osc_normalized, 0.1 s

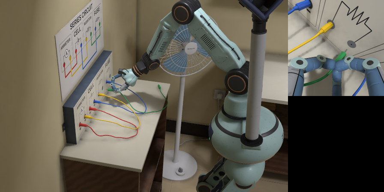R 595 -99 74, 71 23 -66, 30 -95 0, 1, tips 0 -9 133, 5 3 131, -8 6 133. Base. Camera 86 1525 1122, 18 -82 -54, -97 -22 2

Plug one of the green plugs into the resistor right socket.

[0.009, 0.001, 0.007, 0.005, -0.018, -0.001, 1.00, 0.000, 0.000, 0.000, 0.000, 0.000, 0.000, 0.000, 0.000, 0.000, 0.000, 0.000, 0.000]
